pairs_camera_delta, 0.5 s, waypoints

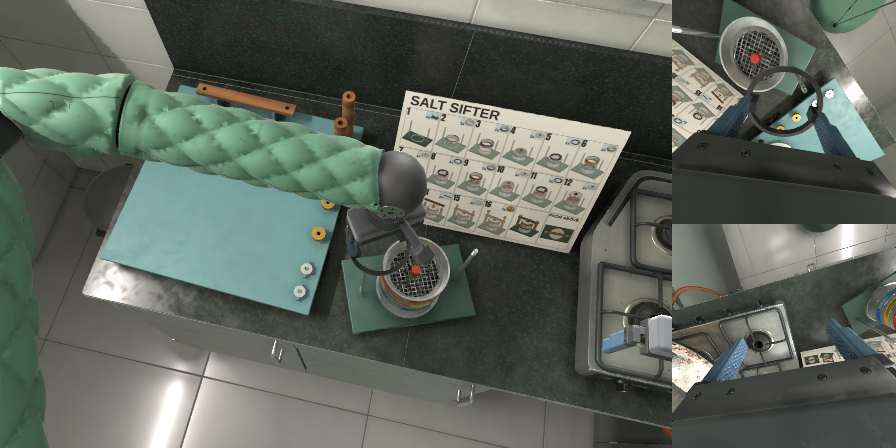R 465 194 767, 0 38 93, -97 -22 9, 110. L 75 26 879, -1 38 93, -94 31 -13, 89. Camera 1088, 0 -38 -93

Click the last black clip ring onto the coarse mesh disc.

R: position x=+0 y=+0 z=+0 | L: position x=+76 y=+31 z=+37 rotation rx=+0.2 ry=+4.3 rz=+9.9 grip=-10
